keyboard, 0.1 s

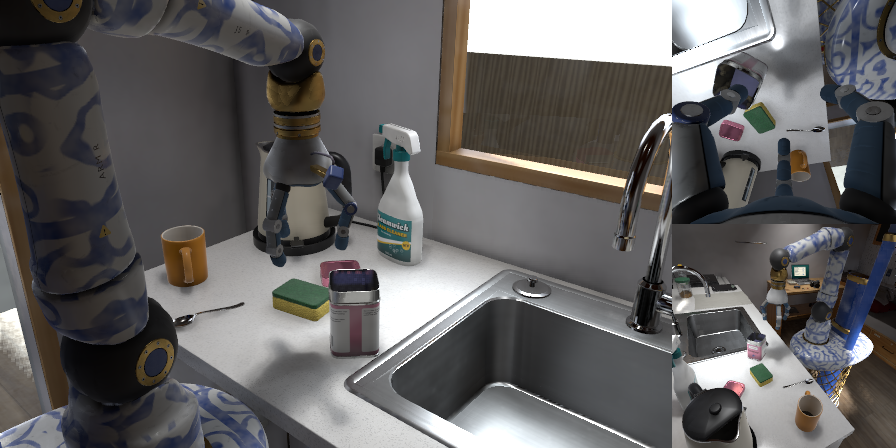R -52 329 752, 0 100 0, -100 0 -2, 90, tips 0 -53 147, 46 27 146, -46 27 147. Camera 1438, -1 38 93, 100 2 0

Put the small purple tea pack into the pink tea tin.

-
